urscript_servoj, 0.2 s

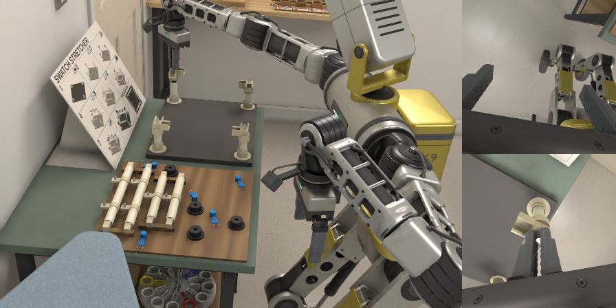R joints 94 58 -78 26 -102 99 -64, 451 -636 144, 0 1 -100, 51 -86 -1, 6. L joints 103 85 -68 139 119 -111 60, 239 295 223, 0 0 -100, 0 -100 0, 110. Torso joints 347. Base. Camera 508 1121 920, -12 -84 -53, -99 11 5
servoj([1.6355, 1.0145, -1.3668, 0.4479, -1.7867, 1.7195, -1.1117]) # right
rq_move(241) # right
servoj([1.8003, 1.4801, -1.1810, 2.4303, 2.0782, -1.9415, 1.0530]) # left
rq_move(0) # left
set_torso([0.347])
set_base([0.000, 0.000, 0.0000])

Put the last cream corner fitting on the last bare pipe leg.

servoj([1.6344, 1.0089, -1.3667, 0.4406, -1.7859, 1.7162, -1.1130]) # right
rq_move(255) # right
